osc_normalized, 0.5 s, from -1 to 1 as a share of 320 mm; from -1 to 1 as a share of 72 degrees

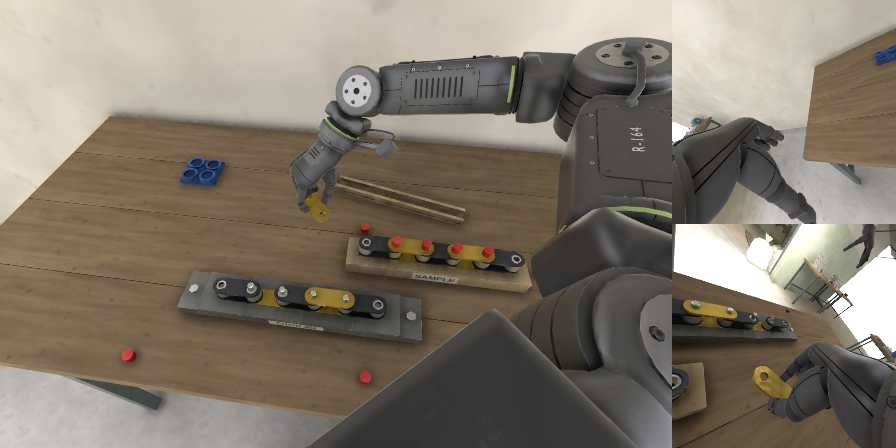R 461 -222 95, 1 -1 -100, 4 100 -1, 13, tips 13 22 105, 12 58 105, 6 38 53, -8 35 47, -18 35 43. L 476 401 302, 0 0 -100, -100 0 0, 81, tips 13 10 103, 18 -89 104, 3 -90 105, -11 -90 102, -24 -88 86. Base. Head -33 51. Camera 117 -41 521, 52 -34 -78, -54 -84 0

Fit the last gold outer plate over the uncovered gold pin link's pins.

[-0.134, 0.234, -0.008, -0.001, 0.002, 0.425, 1.00, 0.000, 0.000, 0.000, 0.000, 0.000, 0.000, 0.000, 0.000, 0.000, 0.000, 0.000, 0.000, 0.000, 0.000, 0.000, 0.000, 0.001, -0.001, 0.000, 0.000, 0.000, -1.00, 0.000, 0.000, 0.000, 0.000, 0.000, 0.000, 0.000, 0.000, 0.000, 0.000, 0.000, 0.000, 0.000, 0.000, 0.000, 0.000, 0.000, 0.000, 0.000, 0.000]
